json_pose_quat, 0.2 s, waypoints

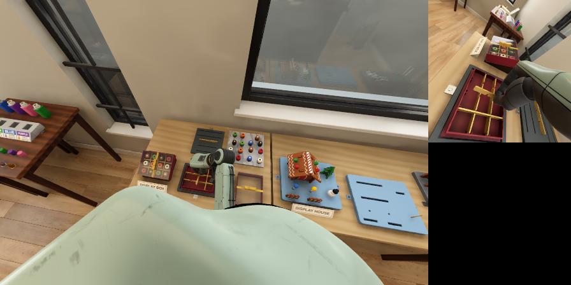R 298 367 68, 0 2 -100, -34 94 2, 0, tips 20 47 148, 22 65 150, 8 54 76, -14 51 68. Base. Head 44 56. Camera 81 49 915, 40 39 -83, 69 -72 0
{"arm": {"position": [0.298, 0.367, 0.068], "rotation": [0.003, -0.175, 0.985, 0.008], "gripper": 0.000, "thumb": [0.020, 0.047, 0.148], "index": [0.022, 0.065, 0.150], "middle": [0.008, 0.054, 0.076], "ring": [-0.014, 0.051, 0.068]}, "base": [0.000, 0.000, 0.000], "head": [0.767, 0.979]}

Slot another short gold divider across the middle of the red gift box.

{"arm": {"position": [0.289, 0.361, 0.062], "rotation": [0.000, -0.214, 0.977, 0.012], "thumb": [0.020, 0.054, 0.146], "index": [0.023, 0.058, 0.148]}, "head": [0.764, 0.979]}
